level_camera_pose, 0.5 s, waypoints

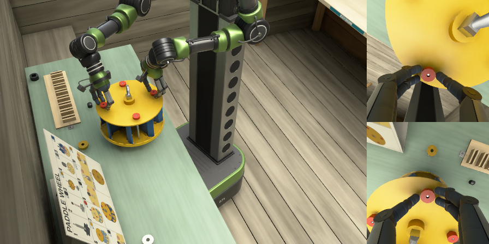R -309 1039 1125, -1 100 0, -68 -1 73, 29, tips 0 -25 145, 12 22 146, -12 21 146. L -122 1040 1194, 1 100 0, -77 1 64, 28, tips 0 24 145, 12 -20 146, -12 -22 146. Base. Camera 1230, 0 71 70, 100 1 0
R423760531499600500432499573029t500500500i500500500m500500500 L470760548501600500423501564028t500500500i500500500m500500500 B500500500

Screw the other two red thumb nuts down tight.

R423760531500600500401500515018t500506501i500495500m500495501 L469760548500600501400500506023t500499501i500504501m500505500
